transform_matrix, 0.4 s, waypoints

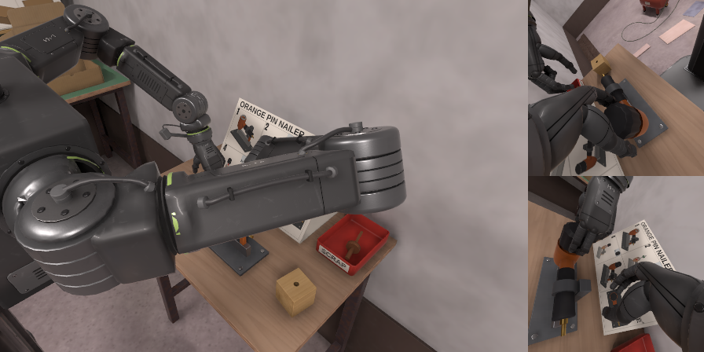R 482 -29 216, 1 0 -100, 64 77 1, 31, tips 12 18 104, 20 61 105, 5 61 105, -8 34 55, -18 33 50. L 433 124 193, -1 27 -96, -1 96 27, 70, tips 12 2 105, 20 -81 106, 5 -80 105, -9 -34 55, -19 -34 49. Base. Camera 32 -501 795, 55 55 -63, 71 -70 1
right matrix: -0.770 0.638 0.006 0.482 0.638 0.770 0.003 -0.029 -0.003 0.006 -1.000 0.216; gripper: 0.031; thumb: 0.012 0.018 0.104; index: 0.020 0.061 0.105; middle: 0.005 0.061 0.105; ring: -0.008 0.034 0.055; little: -0.018 0.033 0.050
left matrix: -1.000 -0.013 -0.013 0.433 -0.016 0.962 0.272 0.124 0.009 0.272 -0.962 0.193; gripper: 0.070; thumb: 0.012 0.002 0.105; index: 0.020 -0.081 0.106; middle: 0.005 -0.080 0.105; ring: -0.009 -0.034 0.055; little: -0.019 -0.034 0.049
base: 0.000 0.000 0.000

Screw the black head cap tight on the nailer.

right matrix: -0.770 0.638 0.006 0.482 0.638 0.770 0.002 -0.029 -0.003 0.005 -1.000 0.217; gripper: 0.030
left matrix: -0.440 -0.866 -0.238 0.432 -0.898 0.424 0.116 0.122 0.000 0.265 -0.964 0.193; thumb: 0.013 0.002 0.105; index: 0.020 -0.080 0.106; little: -0.018 -0.034 0.049
